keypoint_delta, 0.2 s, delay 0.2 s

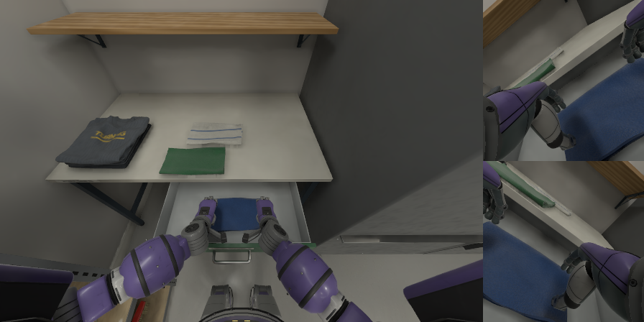R 79 683 257, 0 98 20, 0 -20 98, 55, tips 15 12 124, 21 82 126, 4 82 125, -13 83 121. L -120 683 257, 0 98 20, -1 20 -98, 56, tips 15 -11 124, 21 -82 125, 4 -83 125, -12 -83 122. Base. Head 0 52. Camera 1428, 0 78 62, 100 0 0

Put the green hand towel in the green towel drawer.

R499446504501502502501494515t500496500i500504500m500503500r500503500 L499446504501503502501495513t500503500i500497500m500497500r500496500 B500500500
